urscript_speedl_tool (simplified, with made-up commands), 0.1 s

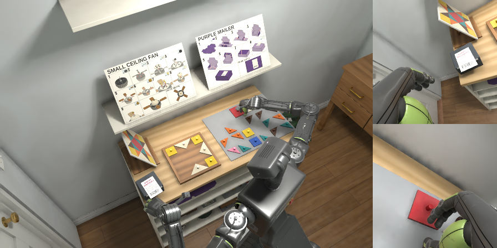R 291 1502 1254, 1 100 -1, -27 1 96, 22, tips 15 28 124, 24 65 125, 6 66 125, -10 40 66, -21 39 60. L -179 1276 507, 1 100 0, 72 -1 -70, 96, tips 15 12 123, 21 -106 124, 4 -106 125, -13 -107 122, -28 -104 102. Base. Camera 2400, -4 79 62, 100 5 0

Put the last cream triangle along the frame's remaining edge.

right: speedl(in_tool([-0.199, 0.146, 0.017, 0.00, 0.00, 0.00]), a=5)
right: rq_move(196)
right: set_thumb([0.000, 0.000, 0.000])
right: set_index([0.000, 0.000, 0.000])
right: set_middle([0.000, 0.000, 0.000])
right: set_ring([0.000, 0.000, 0.000])
right: set_little([0.000, 0.000, 0.000])
left: speedl(in_tool([0.000, 0.000, 0.000, 0.00, 0.00, 0.00]), a=5)
left: rq_move(0)
left: set_thumb([0.000, 0.000, 0.000])
left: set_index([0.000, 0.000, 0.000])
left: set_middle([0.000, 0.000, 0.000])
left: set_ring([0.000, 0.000, 0.000])
left: set_little([0.000, 0.000, 0.000])
set_base([0.000, 0.000, 0.00])
